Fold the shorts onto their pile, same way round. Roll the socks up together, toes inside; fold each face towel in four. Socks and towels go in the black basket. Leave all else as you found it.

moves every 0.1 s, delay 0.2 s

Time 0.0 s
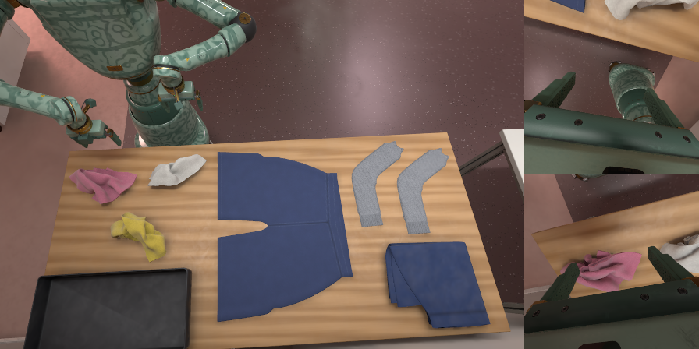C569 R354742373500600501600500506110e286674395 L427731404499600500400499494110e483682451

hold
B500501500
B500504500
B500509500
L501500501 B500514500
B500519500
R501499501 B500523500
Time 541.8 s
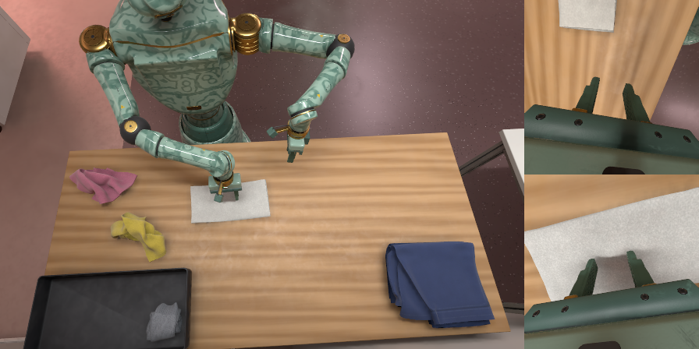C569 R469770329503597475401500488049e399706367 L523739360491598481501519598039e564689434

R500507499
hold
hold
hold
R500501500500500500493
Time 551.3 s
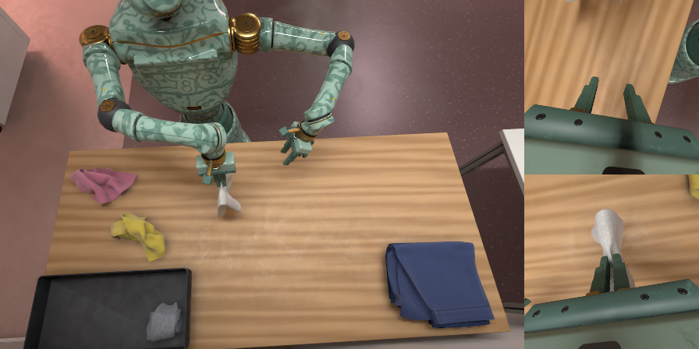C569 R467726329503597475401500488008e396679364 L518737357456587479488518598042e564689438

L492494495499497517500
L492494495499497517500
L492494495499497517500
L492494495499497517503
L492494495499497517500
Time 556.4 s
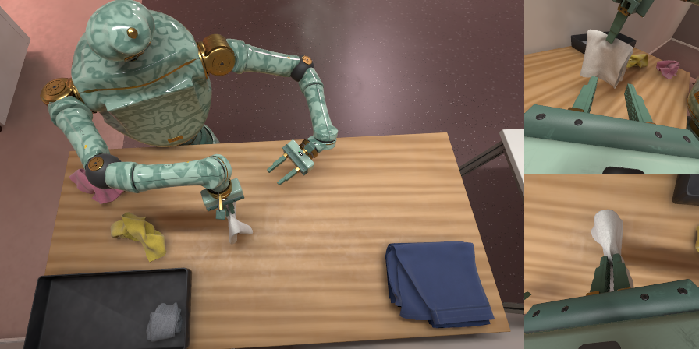C569 R475726306509597476407500464008e397679321 L508728335421521442441500581045e535716438

R493497495500501500500
R486495488
R479494480500502500500
R474493476500503500500
R472493475500504500500
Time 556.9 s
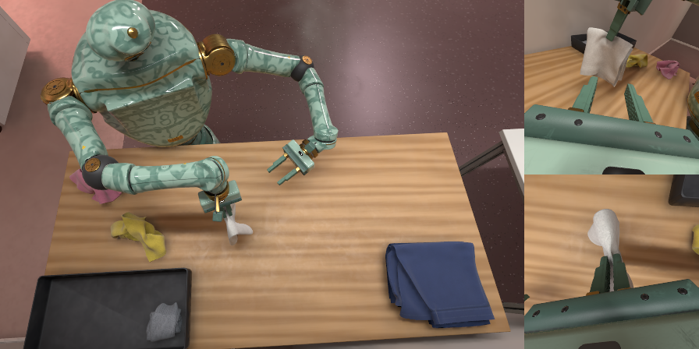C569 R472725303509597476406500465008e394678320 L508728335421521442441500581045e535716438

R471493474500504500500
R471493474500504500500
R471494474500504500500
R470495475500504500500
R471496475500503500500
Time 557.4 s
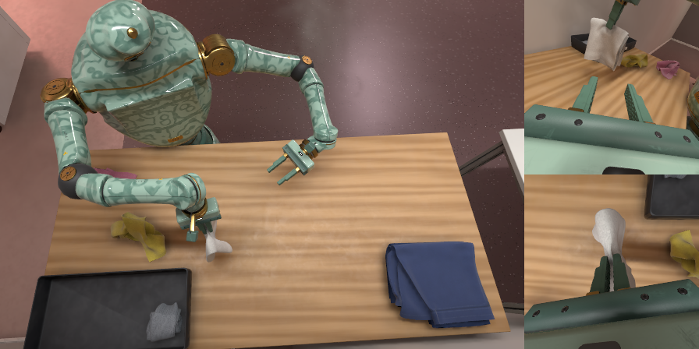C569 R458722290508597475404500471008e382676313 L508728335421521442441500581045e535716438

R471497475500503500500
R471498475500504500500
R471498475500505500500
R470499474500505499500
R469500473500504499500
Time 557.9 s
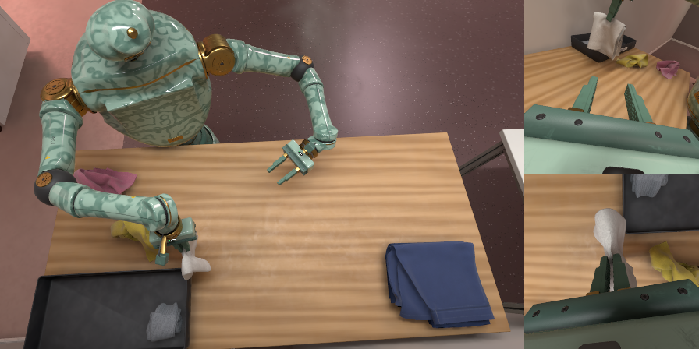C569 R442721276506597475403501477008e369676309 L508728335421521442441500581045e535716438

R468500472500504498500
R468500472500504498500
R468500472500504498500
R468501472500504498500e480508499
R469501474500503497500
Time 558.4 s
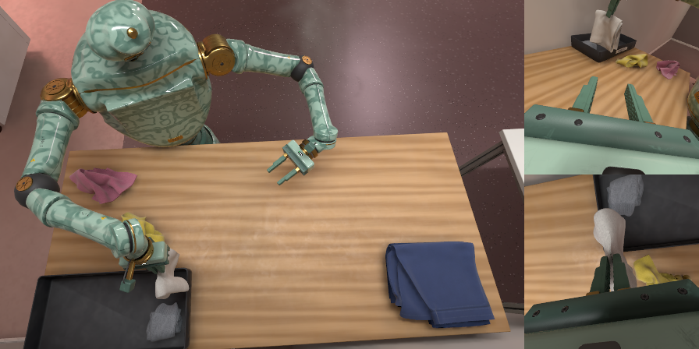C569 R426721261507597475401503485008e357677306 L508728335421521442441500581045e535716438

R469502475500503497500
R472502478500504498500
R474503481500504498500
R476504484500503497500
R479513488500502496500
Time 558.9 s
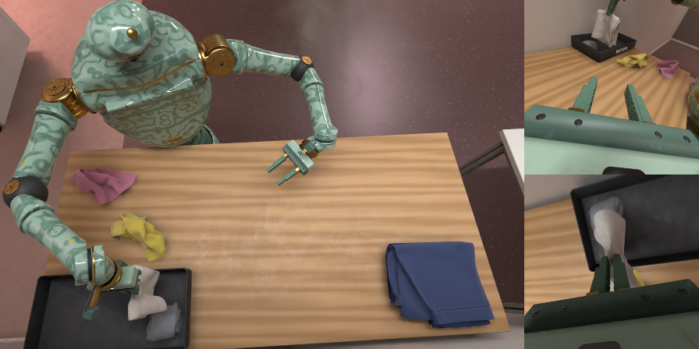C569 R410722247510596475401508491008e348680306 L508728335421521442441500581045e535716438

R483521492500502494500
R488523495500501495500
R492519498500500496500
R496511500
hold
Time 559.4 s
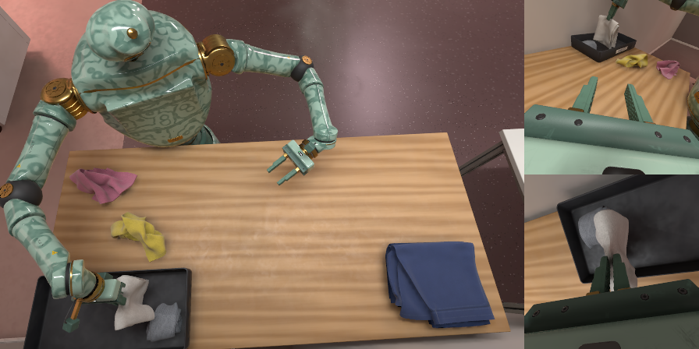C569 R400730240516595475401515494007e340686306 L508728335421521442441500581045e535716438

hold
hold
hold
hold
hold
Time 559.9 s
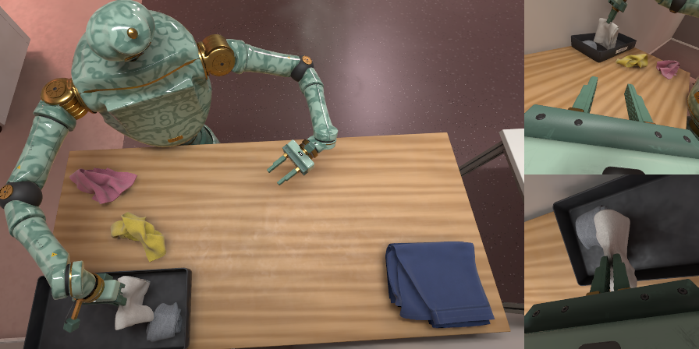C569 R399733240518595475402517494007e339688306 L508728335421521442441500581045e535716438

hold
hold
hold
hold
hold
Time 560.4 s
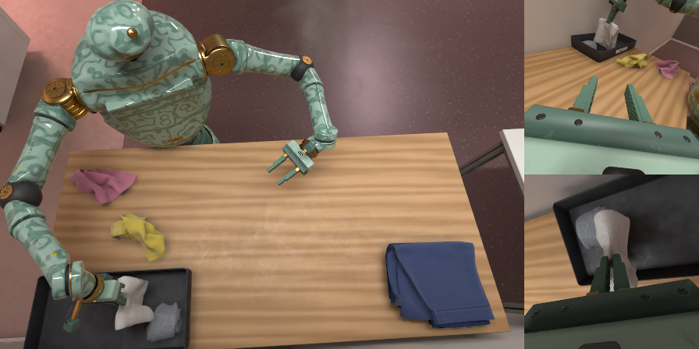C569 R399733240518595475402517494007e339688306 L508728335421521442441500581045e535716438

hold
hold
hold
hold
hold
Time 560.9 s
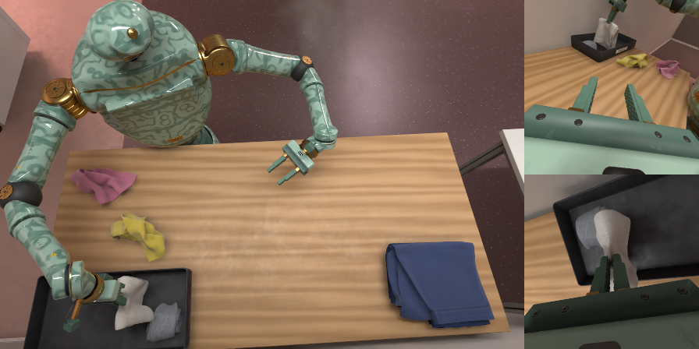C569 R399733240518595475402517494007e339688306 L508728335421521442441500581045e535716438

hold
hold
hold
hold
hold
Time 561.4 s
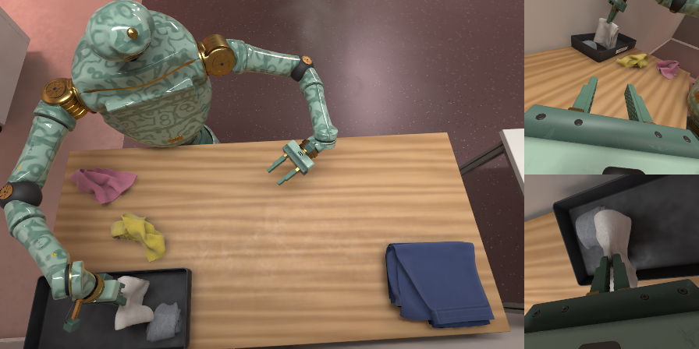C569 R399733240518595475402517494007e339688306 L508728335421521442441500581045e535716438

hold
hold
hold
hold
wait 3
R499504499500500498500
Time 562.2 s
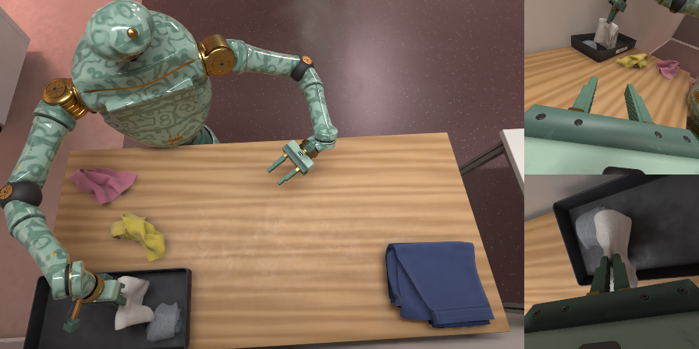C569 R399733240518595475402517494007e339688306 L508728335421521442441500581045e535716438

R499509498500500497500
R497513497500501495500
R495515496501501494500
R493515497501500494500
R492513498500500494500
R490511499500500493500
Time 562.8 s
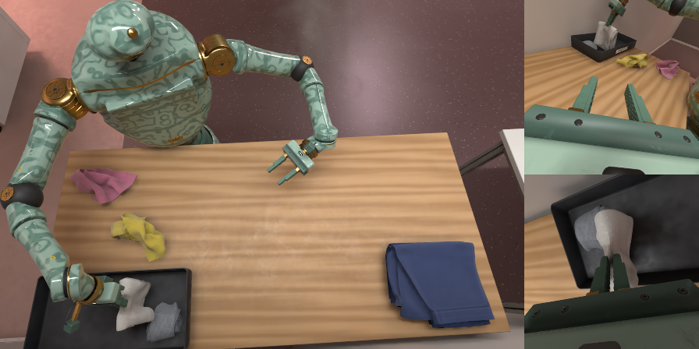C569 R398738239524594476403523494007e337692307 L508728335421521442441500581045e535716438

R488509500500500491500
R486509500500500491500
R485508500500500491500
R486508500501500492500
R486509500501500492500
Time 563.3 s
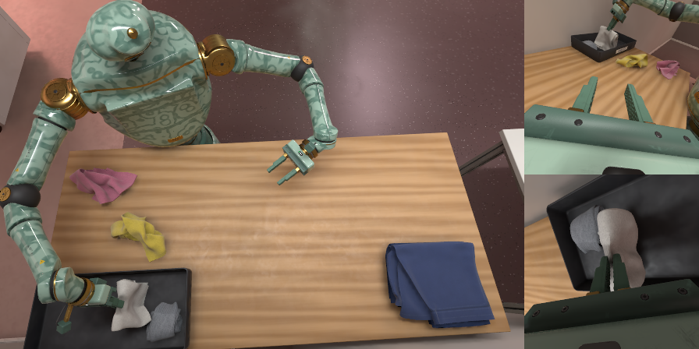C569 R392745238536590476407536494007e329699309 L508728335421521442441500581045e535716438

R486510499500500492500
R486511500500500492500
R487511500500500492500
R488511500500500493500
R488511499501500493500
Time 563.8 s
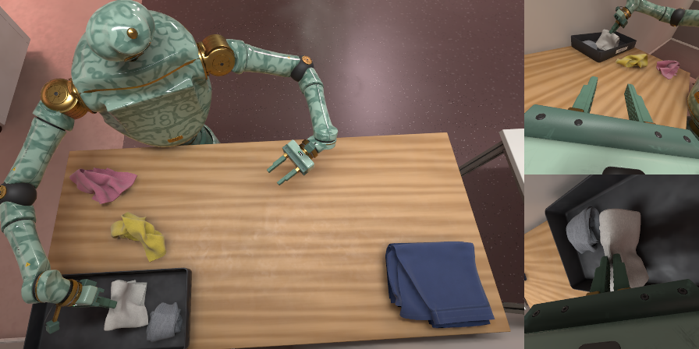C569 R385750238548584477413549495007e321704313 L508728335421521442441500581045e535716438

R488511500501500493500
R488512500500500493500
R488512500500500493500
R488512500500500494500
R488512500500500494500
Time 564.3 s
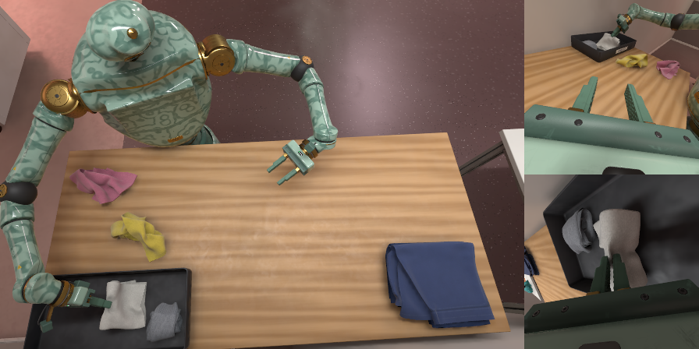C569 R378756237559578478420559495007e317709316 L508728335421521442441500581045e535716438

R489512500500500494500
R489513500501500494500
R488512500501500494500
R488512500500500494500
R488512500500500495500
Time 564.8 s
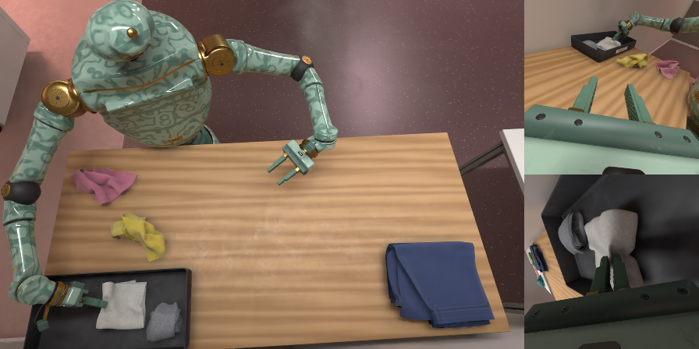C569 R372763237567571478427568495007e316714318 L508728335421521442441500581045e535716438

R489511500500500496500
R490508500500500497500
R492506500501500498500
hold
hold
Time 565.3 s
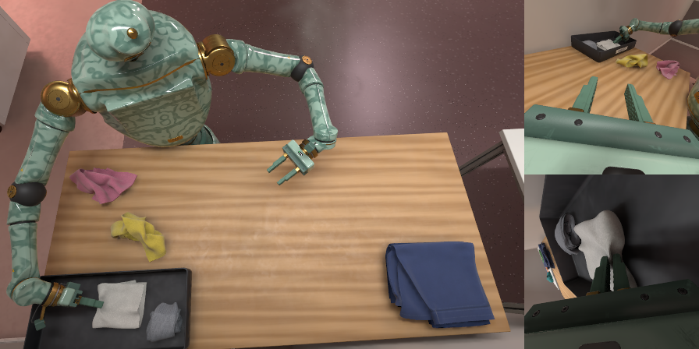C569 R366769237573565478432574495007e318717319 L508728335421521442441500581045e535716438

hold
hold
R500498500500500500511
R500497500500500500519
R500496500
